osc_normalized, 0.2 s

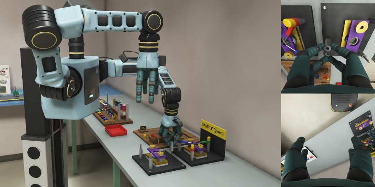R 389 -272 381, 0 0 -100, 0 100 0, 112, tips 19 -66 131, 19 66 131, -19 66 131, -19 -66 131. L 440 104 89, -3 9 -100, -85 -53 -2, 10, tips 19 12 131, 19 -14 131, -19 -6 128, -19 6 128. Base. Camera 509 -1156 566, -16 97 -20, 99 16 1

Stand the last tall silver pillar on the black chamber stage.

[0.000, 0.000, 0.000, 0.000, 0.000, 0.000, -1.00, 0.000, 0.000, 0.000, 0.000, 0.000, 0.000, 0.000, 0.000, 0.000, 0.000, 0.000, 0.000, 0.001, -0.004, -0.107, 0.000, 0.000, 0.000, 1.00, 0.000, 0.000, 0.000, 0.000, 0.000, 0.000, 0.000, 0.000, 0.000, 0.000, 0.000, 0.000, 0.000, 0.000, 0.000]
